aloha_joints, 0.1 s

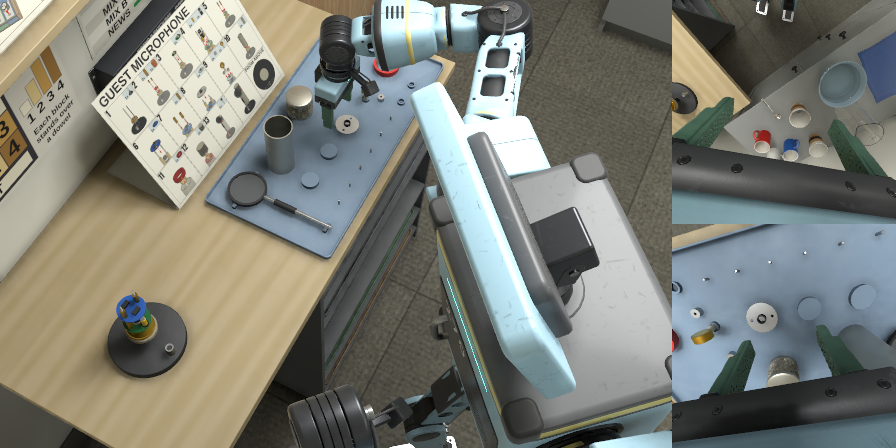R joints 103 124 -106 107 84 -78 25, 124 -654 110, 0 0 -100, 66 75 0, 72. L joints 120 33 -68 107 -61 115 -96, 336 144 454, 0 0 -100, 0 100 0, 110. Torso joints 511. Base. Camera 388 359 1464, -12 -48 -87, -97 24 1
[2.090, 0.581, -1.182, 1.865, -1.065, 2.008, -1.681, 1.00, 1.791, 2.173, -1.854, 1.872, 1.469, -1.366, 0.441, 0.65, 0.511, 0.000, 0.000, 0.000]

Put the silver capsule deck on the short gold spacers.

[2.101, 0.580, -1.177, 1.865, -1.060, 2.012, -1.676, 1.00, 1.798, 2.199, -1.929, 1.806, 1.458, -1.285, 0.355, 0.65, 0.509, 0.000, 0.000, 0.000]
